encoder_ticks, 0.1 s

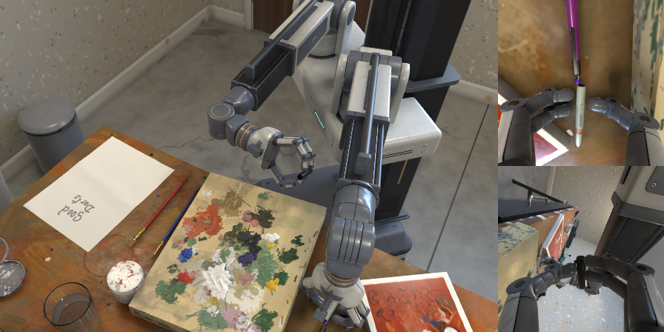R joints -46 90 159 89 -80 -115, 315 444 125, -58 82 -1, -35 -24 90, 9, tips 0 -14 129, 12 12 130, -12 12 130. L joints 60 101 184 0 -101 70, 345 686 -1, 0 0 -100, 65 -76 0, 19, tips 0 19 130, 12 -18 130, -12 -18 130. Torso joints 521. Camera 586 1023 836, -16 -65 -74, -97 25 -1
1529,3070,159,3066,1141,734,9,0,-14,129,12,12,130,-12,12,130,2734,3196,184,2048,899,2844,19,0,19,130,12,-18,130,-12,-18,130,521

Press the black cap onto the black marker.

1529,3070,159,3066,1141,735,0,0,-11,127,12,8,128,-12,8,128,2734,3196,184,2049,899,2843,17,0,16,130,12,-15,131,-12,-15,131,521
